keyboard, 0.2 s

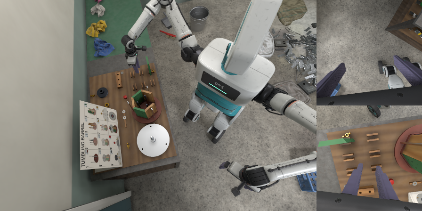R -240 955 706, 0 100 0, -8 0 -100, 34. L 290 923 2, 0 100 0, -76 0 65, 128. Base. Camera 1163, -9 91 40, 100 10 0

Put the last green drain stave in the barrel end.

R> d8 f1 w25 e16
